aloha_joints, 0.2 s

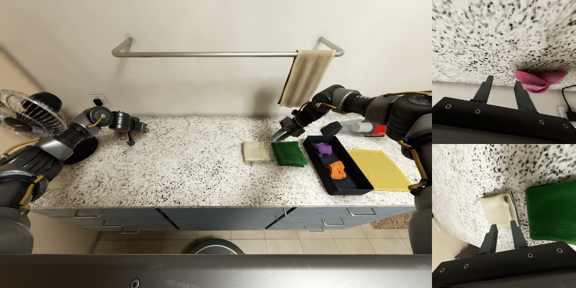R joints 91 38 -116 64 -49 39 -55, 621 -307 368, -1 52 -85, 2 -85 -52, 28. L joints 59 44 -59 73 -51 -35 87, 711 415 344, 59 5 -81, 6 99 11, 46. Torso joints 812. Base. Head 0 50. Camera 127 0 916, 64 0 -77, 0 -100 0
[1.028, 0.776, -1.026, 1.271, -0.899, -0.604, 1.524, 0.41, 1.588, 0.667, -2.033, 1.123, -0.855, 0.680, -0.963, 0.26, 0.812, 0.000, 0.000, 0.000, 0.001, 0.873]

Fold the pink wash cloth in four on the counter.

[1.032, 0.746, -1.007, 1.178, -0.881, -0.611, 1.557, 0.41, 1.588, 0.666, -2.033, 1.121, -0.854, 0.682, -0.964, 0.26, 0.812, 0.000, 0.000, 0.000, 0.003, 0.873]
